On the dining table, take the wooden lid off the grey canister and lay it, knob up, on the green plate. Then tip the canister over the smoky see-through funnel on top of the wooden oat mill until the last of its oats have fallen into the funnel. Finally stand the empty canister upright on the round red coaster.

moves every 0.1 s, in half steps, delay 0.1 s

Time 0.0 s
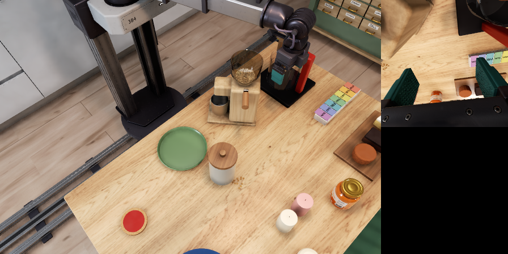C556 R570682418500600500575500566094e549633432

hold
R502500482500502500500
R504500454500508500460
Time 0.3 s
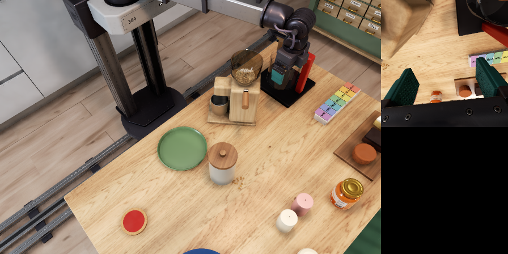C556 R570682418500600500576500565094e549633432

R506500421500514500460
R505500398500518500460
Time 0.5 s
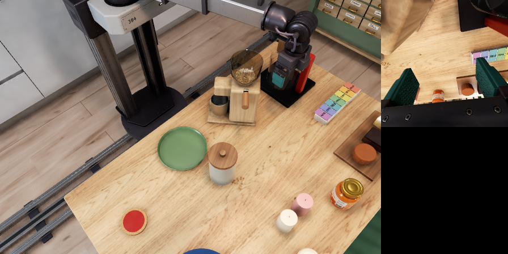C556 R571682411500600500578500562094e550633425

R497500385500520500500
R490500381500522500464
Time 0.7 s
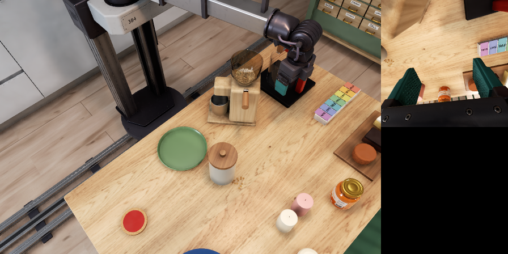C556 R571682400500600500582500557076e551633415

R477500384500524500500
R466500388498524500500
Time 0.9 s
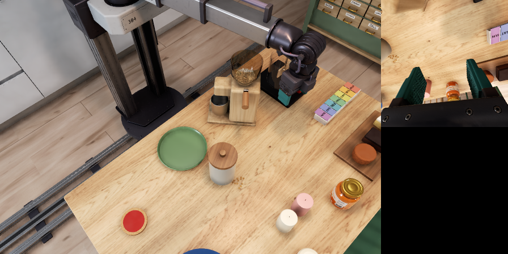C556 R569682388500600501587500550058e550633404

R452500395498526500500
R441500400498526500500
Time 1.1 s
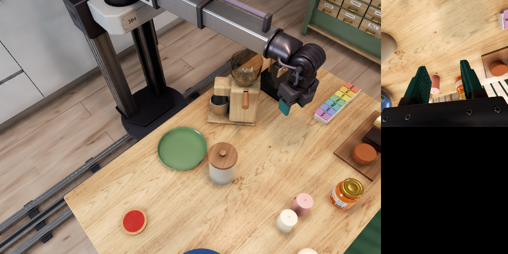C556 R565682378500600500591500542049e547633395

R428500412500528500500
R415500421500528500500
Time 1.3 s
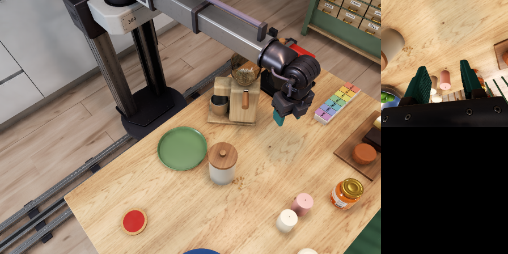C556 R558682368500600500594500534049e541633387

R404500435500526500500
R395500447498524502500
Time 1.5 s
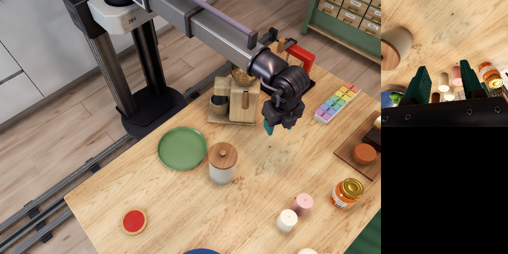C556 R549682362500600501597499525049e533633381

R390500461498524502500
R386500470500524500500
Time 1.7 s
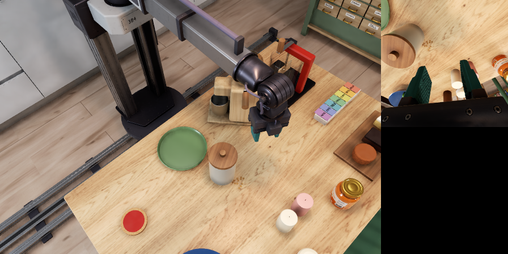C556 R538682358500600500599500517049e523633378

R392500480500520500500
R403500486500516500500
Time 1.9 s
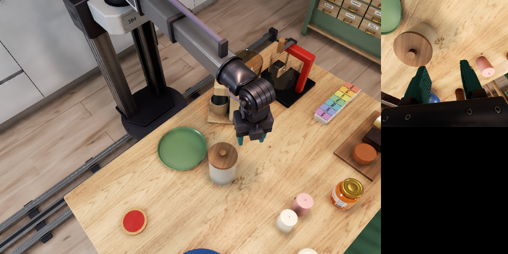C556 R527682355501600500600499510049e513633376

R419500494500514502500
R437500498500510502500
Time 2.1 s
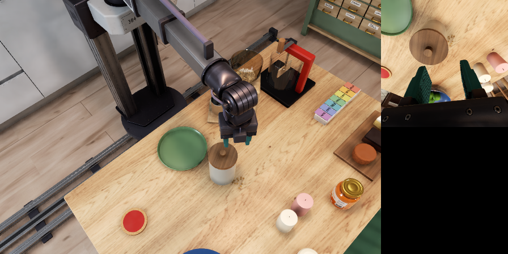C556 R519682354501600500600499505049e506633376

R459500499500506502500
hold
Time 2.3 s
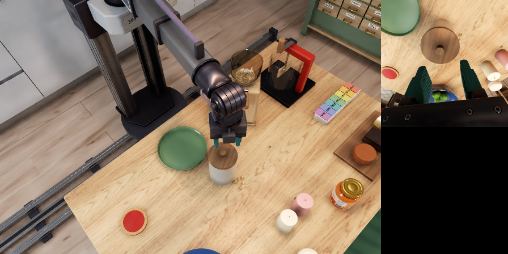C556 R514682354500600500600500502049e502633376

R496500499
hold
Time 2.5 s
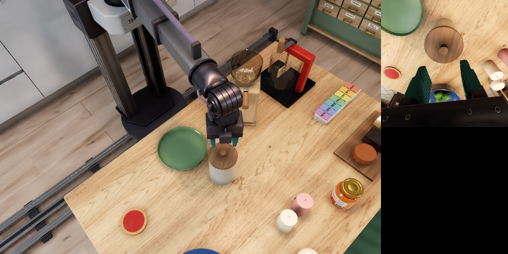C556 R514682354500600500600500502049e501633376

hold
R500502500
R500510500e500510500
R500526500e500526500
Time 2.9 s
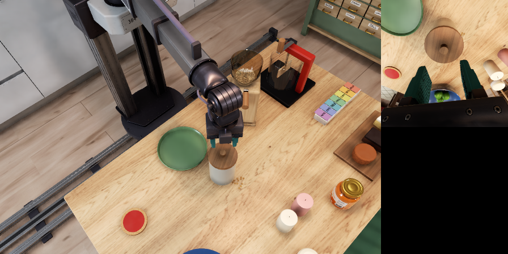C556 R514682354500600500600500502049e502633376

R500544500e500540500
R500558500e500548500
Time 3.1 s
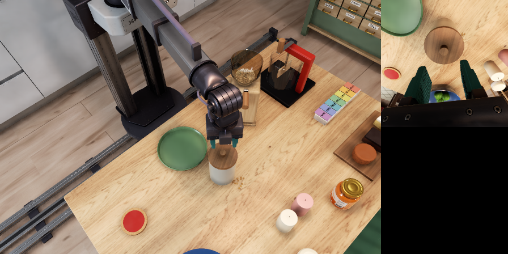C556 R513684354500600500600500502049e501635376

R500564500e500550500
R500564500e500550500
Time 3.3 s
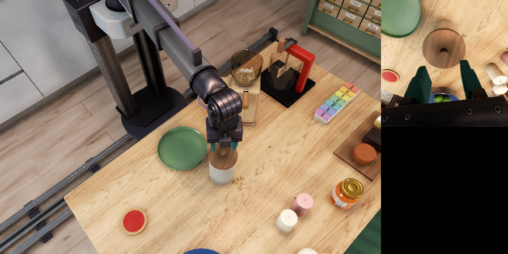C556 R514690354500600500600500502049e501642376

R500562500e500550500
R500558500e500550500
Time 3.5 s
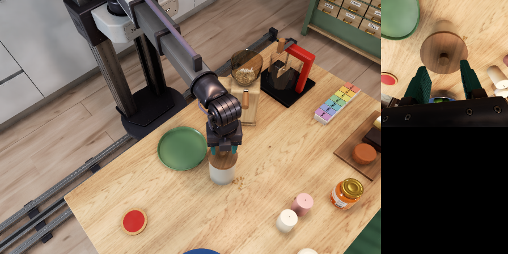C556 R513693354500600500600500502049e501645376

R500544500e500544500
hold
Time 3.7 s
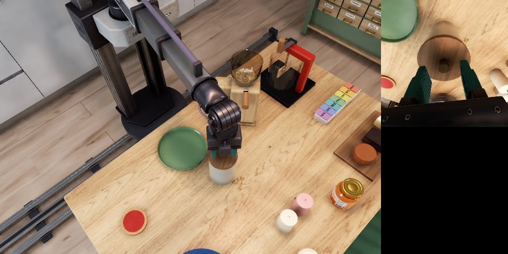C556 R513700354500600500600500502049e501652376

hold
R500498500
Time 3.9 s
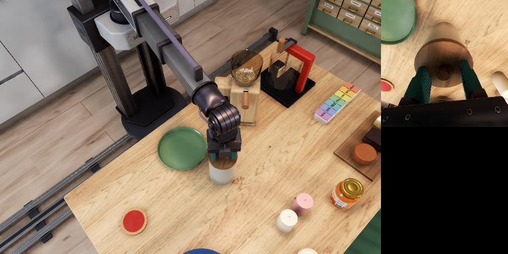C556 R514702354500600500600500502049e501653376

hold
hold
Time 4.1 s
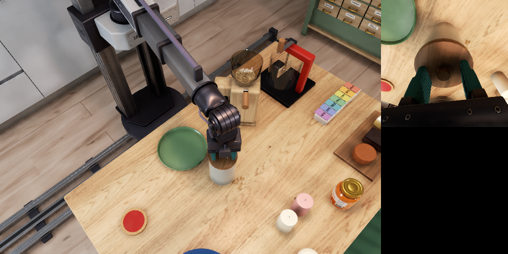C556 R514702354500600500600500502049e501653376

R500500502
R499500504500500500460
R499500504500500500460
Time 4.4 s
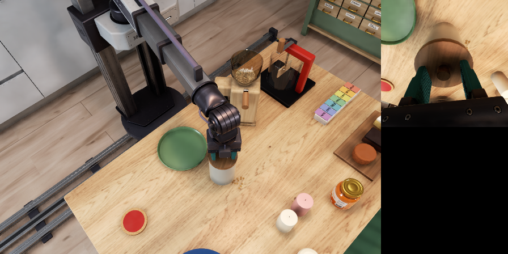C556 R513702355500600500600500502049e501653377

R500500502500500500460
hold
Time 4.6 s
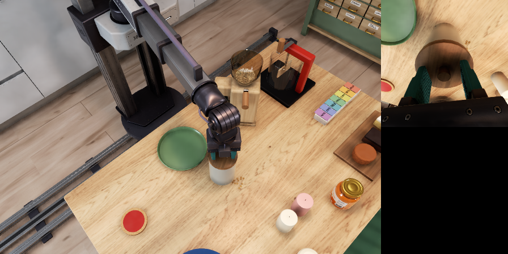C556 R513702355500600500600500502049e501653377

R500500498500500500460
R500500498500500500463
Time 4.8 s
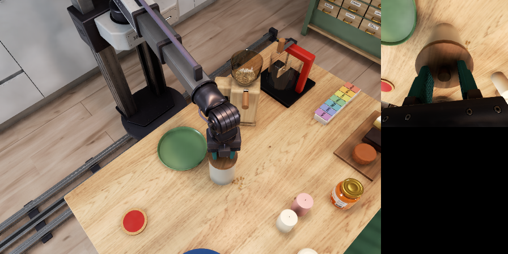C556 R513702355500600500600500502032e501653377

hold
hold
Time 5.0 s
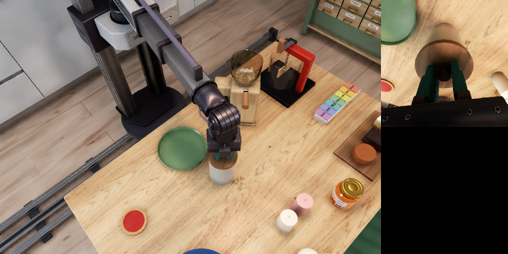C556 R513702355500600500600500502019e501653377

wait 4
R500496500
R500484500e498484500
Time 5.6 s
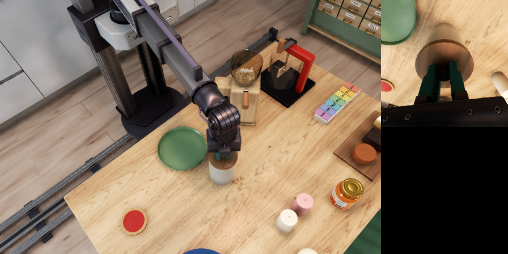C556 R513702355500600500600500502018e501653377

R500468502e498468500
R500456502e498458500
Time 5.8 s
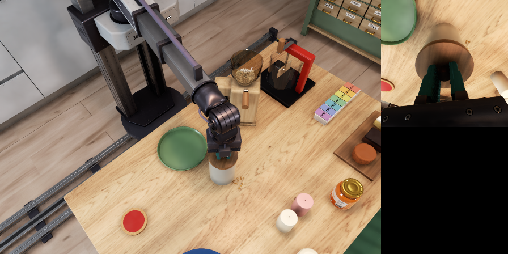C556 R513700355500600500600500502018e501650377

R500460500e500460500
R500476500e500476498
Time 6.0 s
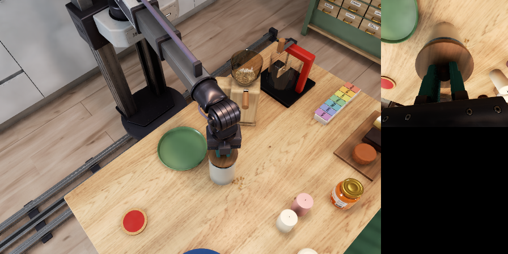C556 R513695355500600500600500502018e501646377

hold
hold
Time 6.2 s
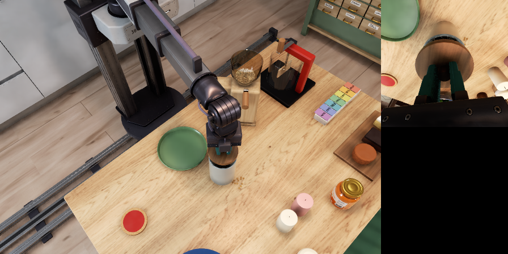C556 R513693355500600500600500502018e501645377

hold
hold
R476500517500508500500
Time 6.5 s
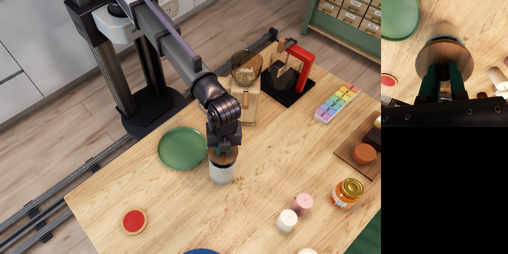C556 R513694355500600500600500502018e501645377

R451500536500514500500
R424500555500522500500
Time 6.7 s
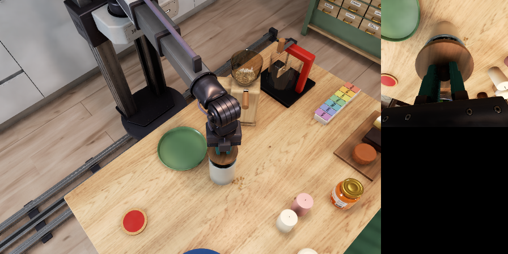C556 R511694357500600500600500499018e497645380

R412500564500524500500
R404500569500526500500
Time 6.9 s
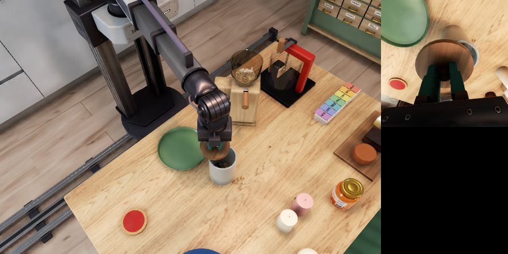C556 R503694362500600500600500492018e490645386

R402500570500526500500
R412500564502524500500
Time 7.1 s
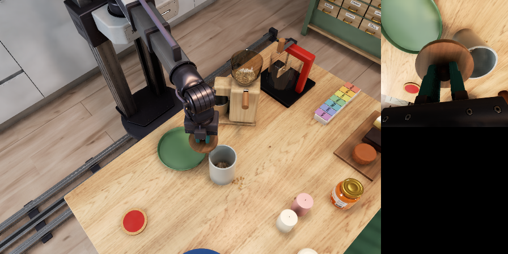C556 R494694369500600499599500483018e481645394

R422500556502522500500
R441500544502518500500
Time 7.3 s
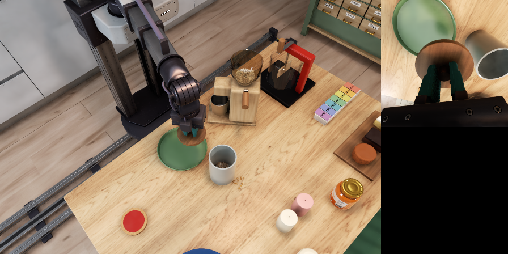C556 R485694375500600500597499475018e473645399

R456500533500512500500
R476500517500506502500
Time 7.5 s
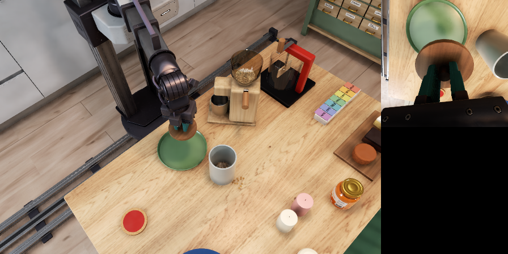C556 R480693379501600500595499469018e469645403

hold
hold
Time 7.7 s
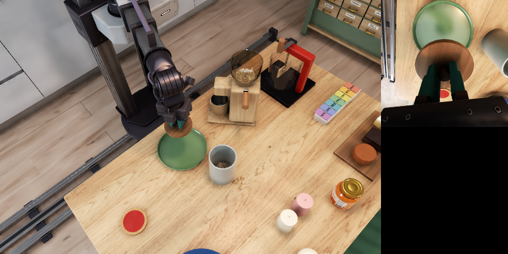C556 R477694381500600500595500468018e468645404

R500500500
hold
